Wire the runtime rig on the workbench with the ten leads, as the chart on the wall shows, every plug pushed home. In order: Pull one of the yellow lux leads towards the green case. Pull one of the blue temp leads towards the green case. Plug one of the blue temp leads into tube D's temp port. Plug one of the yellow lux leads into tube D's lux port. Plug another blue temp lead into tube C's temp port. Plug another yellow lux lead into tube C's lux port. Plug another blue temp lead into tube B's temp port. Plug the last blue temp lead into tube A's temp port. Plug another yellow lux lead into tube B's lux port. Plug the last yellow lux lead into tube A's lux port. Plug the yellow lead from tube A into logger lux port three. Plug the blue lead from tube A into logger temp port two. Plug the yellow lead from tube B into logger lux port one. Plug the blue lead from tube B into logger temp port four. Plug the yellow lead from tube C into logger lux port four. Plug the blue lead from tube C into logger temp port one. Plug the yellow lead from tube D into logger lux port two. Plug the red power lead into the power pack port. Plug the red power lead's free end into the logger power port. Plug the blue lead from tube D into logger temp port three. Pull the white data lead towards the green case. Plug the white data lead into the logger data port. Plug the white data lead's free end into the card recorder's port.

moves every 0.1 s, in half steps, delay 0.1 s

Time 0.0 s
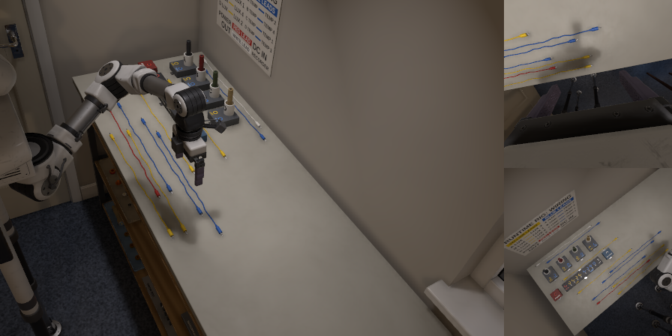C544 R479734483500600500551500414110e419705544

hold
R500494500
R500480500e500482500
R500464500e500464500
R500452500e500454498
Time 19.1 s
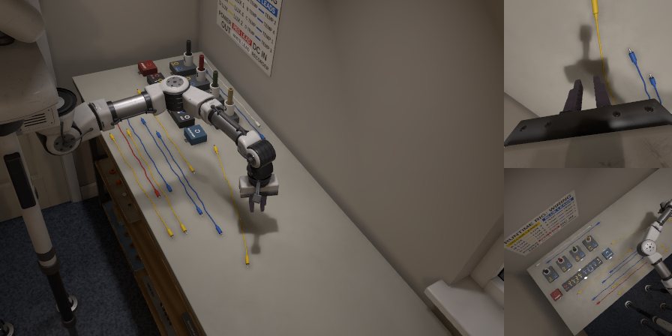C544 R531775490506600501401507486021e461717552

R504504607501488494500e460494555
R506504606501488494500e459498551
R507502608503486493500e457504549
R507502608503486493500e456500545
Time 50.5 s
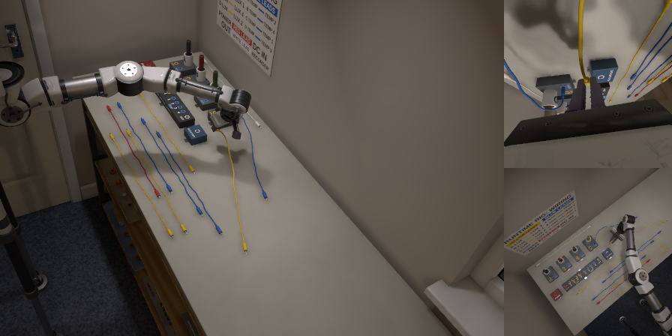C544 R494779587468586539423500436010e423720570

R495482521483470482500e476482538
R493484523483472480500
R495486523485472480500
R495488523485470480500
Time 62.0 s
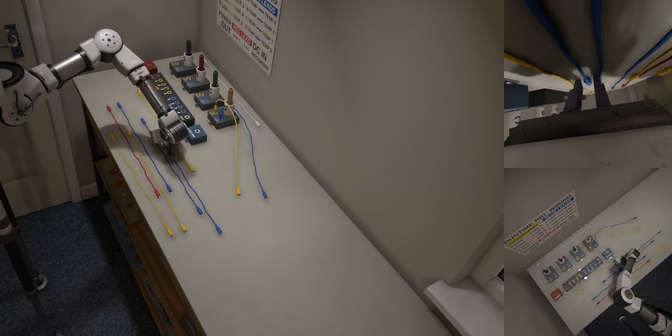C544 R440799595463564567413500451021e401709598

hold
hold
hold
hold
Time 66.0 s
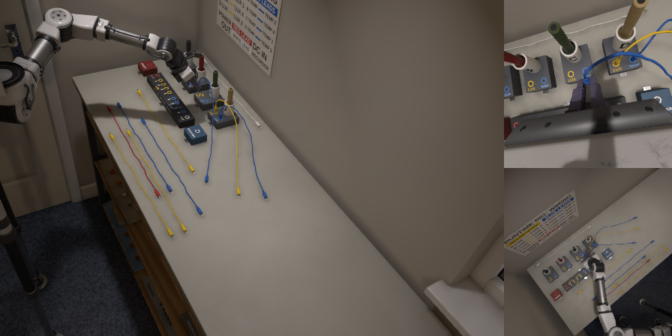C544 R475772640549582528550500413010e357706619

R530548526505490493500
R517546516504496497500
R507532505e512518500
R500516502e504504499
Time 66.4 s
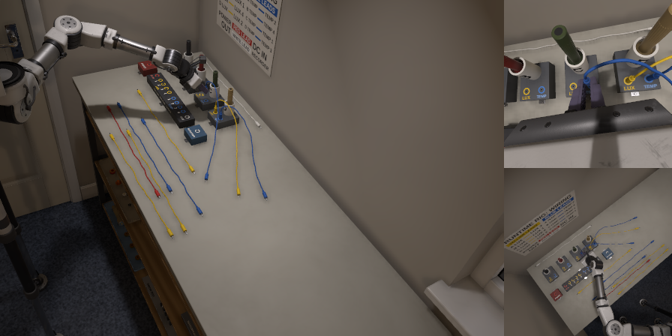C544 R482781646552577537557500418010e363713619

hold
R500500500
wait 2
R500508498498500500500
R500514498
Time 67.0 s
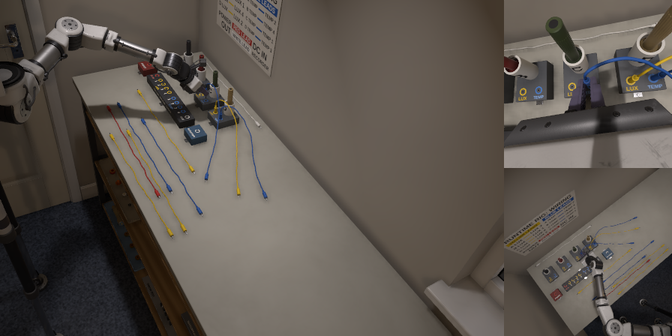C544 R482783646553577537557500418010e363713619

R500514500
R500510500
R500508500
R500508500
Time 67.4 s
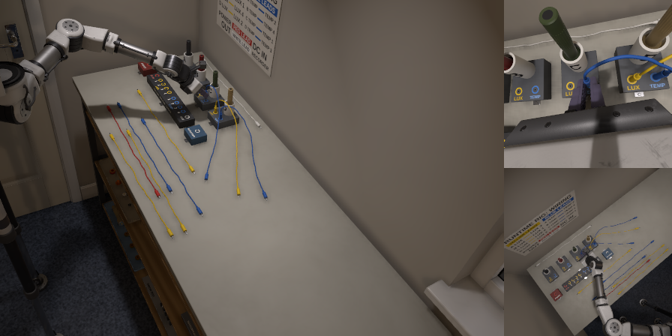C544 R482786646552577536557500418010e364715619

R500508500
R500508500
R500508500
hold
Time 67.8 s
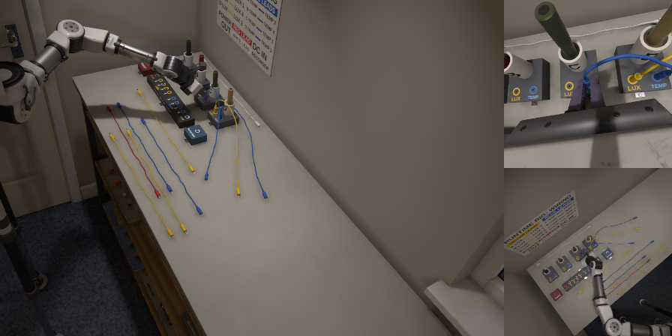C544 R482787646553577537557500418010e364716619

hold
R498514498
R498524498
R498530498
R498528498e506506499
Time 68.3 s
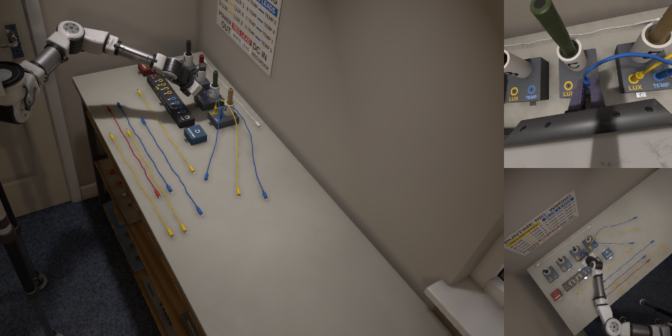C544 R482788645553576537557500418010e364717619

R498528498
hold
R498514498
R498506500
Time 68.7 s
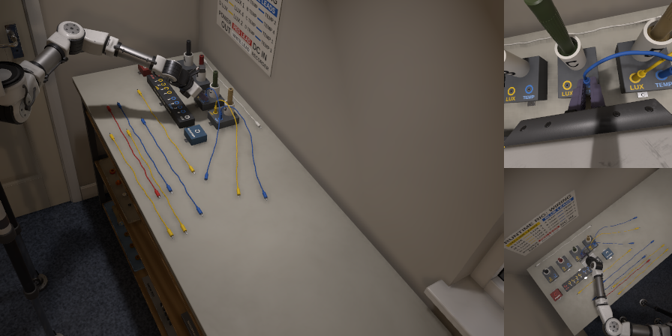C544 R482790645554576537557500418010e364718619

R498502500
R500500500
hold
hold
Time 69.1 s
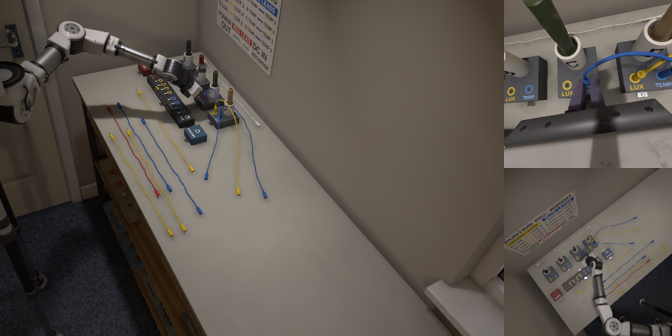C544 R482790645553577536557499418010e364717619

R498498500498500500511
hold
hold
hold
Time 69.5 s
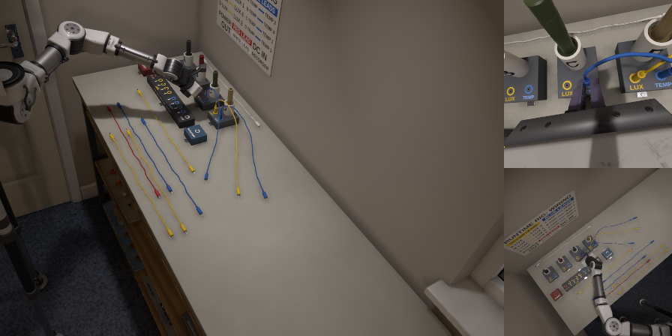C544 R482790646553577536557499418014e364717619

hold
hold
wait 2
R489484492
R475466482
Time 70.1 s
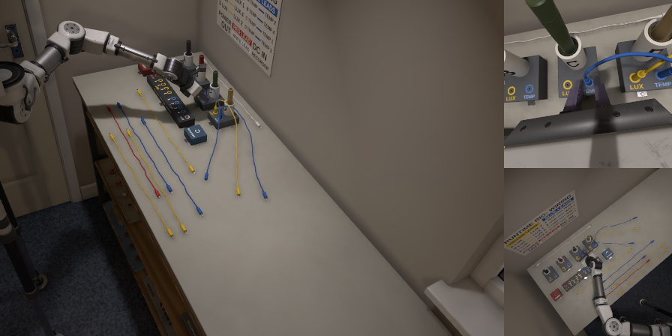C544 R482789646553577536557499418021e364717619

R464452475499504504500e464456502
R457450472493510509500e464452500
R458458476490518516500e465462499
R459474482489524520500e474478500
